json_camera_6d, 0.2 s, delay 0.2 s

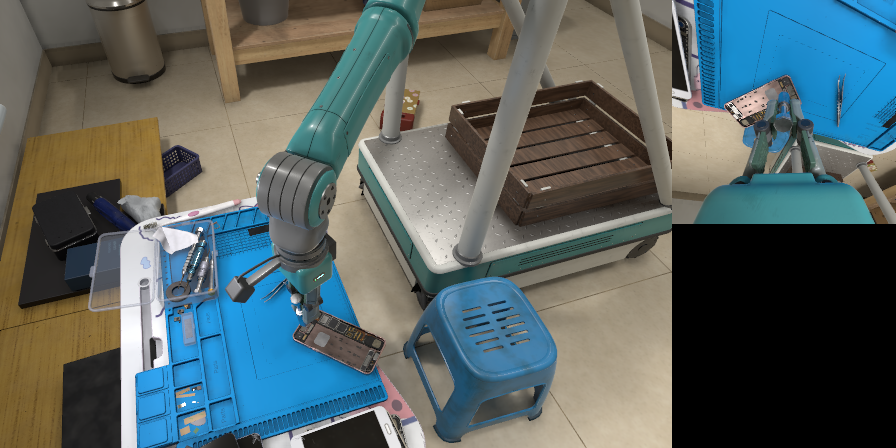R -45 123 701, -1 69 72, -63 -56 53, 14. Camera 673, 1 -69 -72
{"arm": {"position": [-0.045, 0.123, 0.701], "rotation": [-0.773, 0.456, -0.441, -0.635, -0.562, 0.531], "gripper": 0.014}}

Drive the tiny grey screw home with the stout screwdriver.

{"arm": {"position": [-0.045, 0.123, 0.701], "rotation": [0.070, 0.724, -0.686, -0.998, 0.048, -0.051], "gripper": 0.005}}
